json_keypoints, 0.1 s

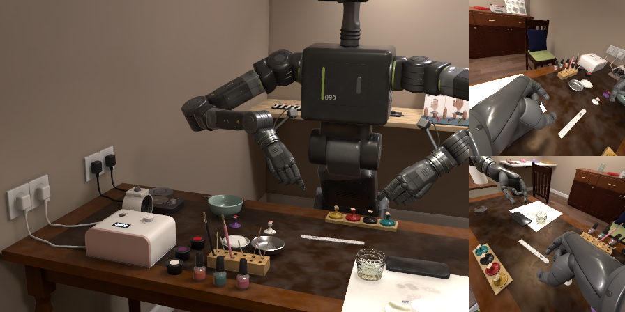R 391 -59 142, -21 46 -86, 90 43 1, 25, tips 15 19 124, 15 74 125, 6 44 74, -10 40 66, -21 39 60. L 490 185 171, -18 -68 -71, -97 26 0, 19, tips 15 -23 124, 16 -71 126, 6 -43 74, -10 -40 66, -21 -38 59. Base. Camera 1889 291 662, -90 -33 -28, -35 94 0
{"right": {"points": [416.3, -114.3, 245.2, 370.7, -69.1, 141.4, 411.2, -49.9, 141.7], "thumb": [14.7, 19.1, 124.2], "index": [15.2, 74.2, 125.3], "middle": [6.2, 43.7, 74.0], "ring": [-9.7, 40.4, 66.2], "little": [-21.5, 38.9, 59.5]}, "left": {"points": [511.8, 266.7, 255.5, 471.3, 189.6, 170.7, 508.9, 179.7, 170.7], "thumb": [15.3, -23.1, 124.2], "index": [15.5, -70.7, 125.5], "middle": [6.4, -43.2, 74.2], "ring": [-9.6, -40.3, 65.6], "little": [-21.3, -38.5, 59.4]}, "base": [0.0, 0.0, 0.000]}

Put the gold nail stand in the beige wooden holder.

{"right": {"points": [415.8, -114.1, 244.9, 370.3, -68.9, 141.0, 410.8, -49.8, 141.2], "thumb": [14.9, 19.8, 124.2], "index": [15.1, 74.0, 125.2], "middle": [6.1, 43.8, 74.2], "ring": [-9.8, 40.5, 65.4], "little": [-21.3, 38.9, 59.5]}, "left": {"points": [511.8, 266.8, 255.7, 471.2, 189.7, 170.8, 509.0, 179.7, 170.8], "thumb": [15.3, -22.5, 124.3], "index": [15.4, -70.5, 125.5], "middle": [6.4, -43.3, 74.4], "ring": [-9.6, -40.4, 65.1], "little": [-21.1, -38.5, 59.4]}, "base": [0.0, -0.1, 0.000]}
